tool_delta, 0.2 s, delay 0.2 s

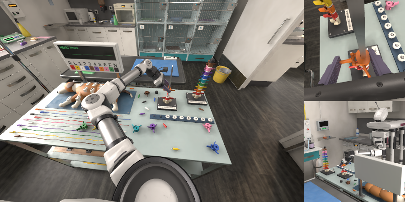R 120 455 562, 71 70 -8, -11 -1 -99, 60. Base. Camera 604, 0 72 69, 100 0 0

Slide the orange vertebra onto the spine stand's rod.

R469499530500500500490 B500500500
